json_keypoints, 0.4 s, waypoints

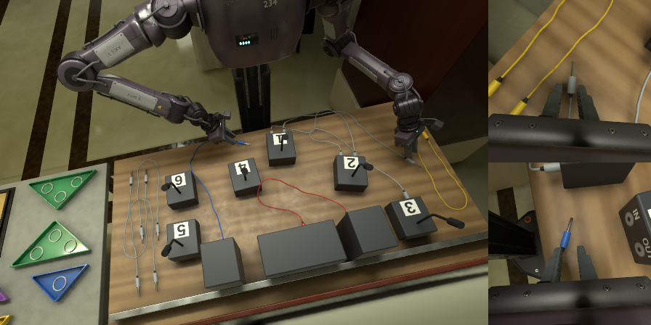R 194 -138 53, 6 49 -87, 99 -13 0, 22. L 414 501 49, 41 28 -87, 56 -83 0, 23. Base. Camera 803 -125 976, -47 1 -88, 19 98 -9
{"right": {"points": [186.7, -197.6, 157.5, 173.5, -135.6, 53.4, 215.3, -141.3, 53.3]}, "left": {"points": [365.1, 466.9, 152.8, 426.4, 483.0, 48.7, 402.5, 518.3, 48.8]}, "base": [0.0, 0.0, 0.000]}

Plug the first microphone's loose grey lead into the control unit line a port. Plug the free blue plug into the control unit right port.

{"right": {"points": [163.7, -175.9, 138.7, 168.9, -112.7, 34.6, 207.4, -129.9, 34.7]}, "left": {"points": [371.9, 468.1, 125.4, 434.2, 483.3, 21.7, 410.8, 518.9, 21.7]}}
